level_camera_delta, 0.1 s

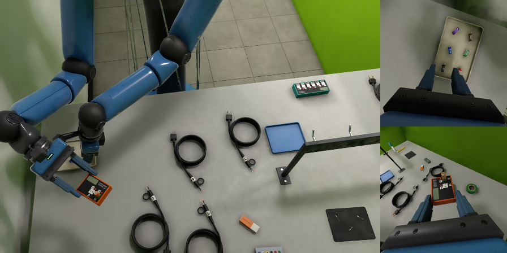R -266 762 258, 70 59 -41, -51 1 -86, 54. L -338 941 417, -33 94 -9, -26 0 97, 40. Base. Camera 991, 1 87 49, 100 -1 0

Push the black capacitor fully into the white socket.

R500500500500500500490 L501502501500500500480 B500500500
